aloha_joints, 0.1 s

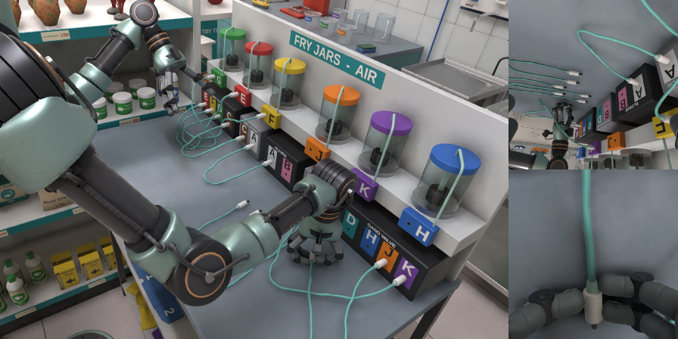R joints 21 26 76 25 -99 -127, 515 -420 851, -1 1 -100, -52 86 2, 10, tips 0 -15 130, 12 12 131, -12 13 131. L joints 32 -8 95 37 -113 -149, 558 37 1069, 9 -66 -75, 99 14 0, 126, tips 0 75 146, 12 -74 146, -12 -74 147. Torso joints 779. Base. Camera -28 -668 1516, 63 51 -59, 67 -74 7
[0.565, -0.141, 1.662, 0.648, -1.972, -2.597, 1.00, 0.000, 0.075, 0.146, 0.012, -0.074, 0.146, -0.012, -0.074, 0.147, 0.363, 0.450, 1.328, 0.436, -1.721, -2.216, 0.08, 0.000, -0.015, 0.130, 0.012, 0.012, 0.131, -0.012, 0.013, 0.131, 0.779, 0.000, 0.000, 0.000]

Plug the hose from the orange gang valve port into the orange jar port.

[0.565, -0.141, 1.662, 0.648, -1.972, -2.597, 1.00, 0.000, 0.076, 0.146, 0.012, -0.074, 0.147, -0.012, -0.074, 0.147, 0.363, 0.450, 1.328, 0.435, -1.722, -2.216, 0.06, 0.000, -0.013, 0.128, 0.012, 0.009, 0.129, -0.012, 0.011, 0.130, 0.779, 0.000, 0.000, 0.000]
